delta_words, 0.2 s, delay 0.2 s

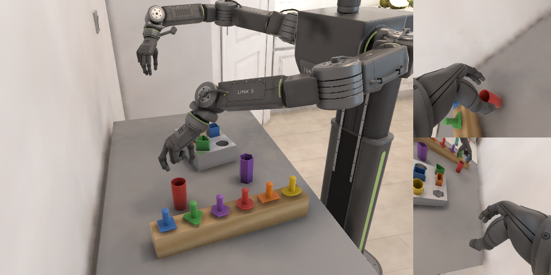R -222 371 1244, 0 100 0, -30 0 -95, 48, tips 13 9 105, 20 70 106, 5 70 105, -8 34 55, -18 33 50. L -92 485 759, 0 100 0, 94 0 34, 54, tips 12 -6 105, 20 -73 105, 5 -73 105, -8 -34 56, -18 -33 50. Base. Camera 610, -2 47 88, 100 4 0

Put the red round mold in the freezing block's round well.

R right 0 tipaway 0 open 1t500499500i500500500m500500500r500500500l500500500 L left 4 down 18 near 31 cw 1 close 1t500500500i500500500m500500500r500500500l500500500 B500500500
